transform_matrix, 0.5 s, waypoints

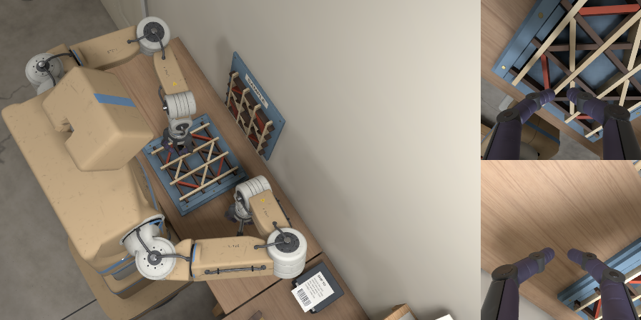R 311 -255 966, 0 0 -100, -69 72 0, 15, tips 0 -16 146, 0 16 147. L 269 60 948, -7 -2 -100, 69 -72 -4, 14, tips 0 16 145, 0 -15 146. Base. Camera -19 -474 2444, 28 25 -93, 83 -55 10
right matrix: -0.724 -0.690 -0.001 0.311 -0.690 0.724 0.002 -0.255 -0.001 0.002 -1.000 0.966; gripper: 0.015; thumb: 0.000 -0.016 0.146; index: 0.000 0.016 0.147
left matrix: 0.718 0.692 -0.072 0.269 0.693 -0.721 -0.016 0.060 -0.063 -0.039 -0.997 0.948; gripper: 0.014; thumb: 0.000 0.016 0.145; index: 0.000 -0.015 0.146
base: 0.000 0.000 0.000

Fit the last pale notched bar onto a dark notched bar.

right matrix: -0.724 -0.690 0.001 0.311 -0.690 0.724 0.005 -0.256 -0.004 0.003 -1.000 0.965; gripper: 0.016; thumb: 0.000 -0.017 0.147
left matrix: 0.718 0.691 -0.089 0.296 0.692 -0.721 -0.013 0.179 -0.073 -0.052 -0.996 0.986; gripper: 0.015
